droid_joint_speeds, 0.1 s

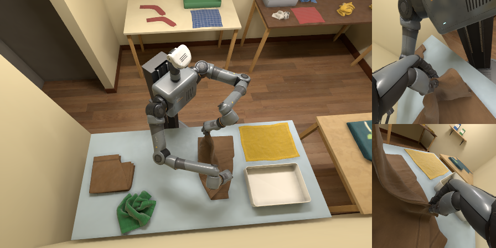R joints 35 40 -21 87 78 -74 -40, 634 -185 102, 2 10 -99, 41 91 10, 0, tips 15 39 125, 24 52 125, 6 51 126, -13 48 121. L joints 76 41 -53 113 121 -83 -51, 381 -59 273, 0 -1 -100, 75 66 -1, 0, tips 18 -44 121, 25 -59 125, 6 -57 124, -13 -52 121. Torso joints 657. Base. Camera 606 -540 1329, -31 35 -88, 76 65 0

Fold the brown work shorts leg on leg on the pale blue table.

[-0.04, 0.06, 0.05, 0.07, -0.01, 0.00, 0.03, 1.00, 0.000, 0.000, 0.000, 0.000, 0.000, 0.000, 0.000, 0.000, 0.000, 0.000, 0.000, 0.000, 0.03, -0.03, 0.00, 0.00, 0.00, 0.01, 0.04, 1.00, 0.000, 0.000, 0.000, 0.000, 0.000, 0.000, 0.000, 0.000, 0.000, 0.000, 0.000, 0.000, 0.000, 0.000, 0.000, 0.00]
